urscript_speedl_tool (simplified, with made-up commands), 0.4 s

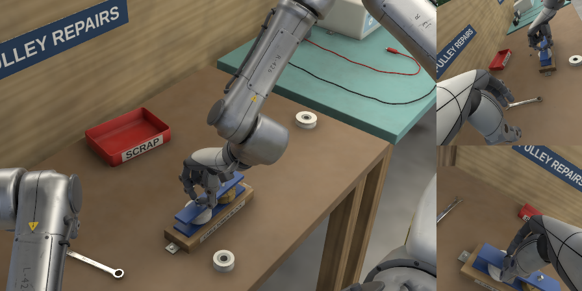R -35 780 818, -13 99 -6, -75 -6 66, 0, tips 18 40 122, 19 63 124, 7 48 68, -11 47 61. L -250 680 605, 0 100 0, -8 0 -100, 47, tips 13 -19 134, 26 -82 135, 6 -82 135, -11 -44 71. Base. Camera 861, 0 61 79, 100 -1 0

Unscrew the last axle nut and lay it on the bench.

right: speedl(in_tool([0.002, 0.001, -0.025, 0.00, 0.00, 0.00]), a=5)
right: rq_move(255)
right: set_thumb([0.000, 0.000, 0.000])
right: set_index([0.000, 0.000, 0.000])
right: set_middle([0.000, 0.000, 0.000])
right: set_ring([0.000, 0.000, 0.000])
left: speedl(in_tool([0.000, 0.000, 0.000, 0.00, 0.00, 0.00]), a=5)
left: rq_move(140)
left: set_thumb([0.000, 0.000, 0.000])
left: set_index([0.000, 0.000, 0.000])
left: set_middle([0.000, 0.000, 0.000])
left: set_ring([0.000, 0.000, 0.000])
set_base([0.000, 0.000, 0.000])
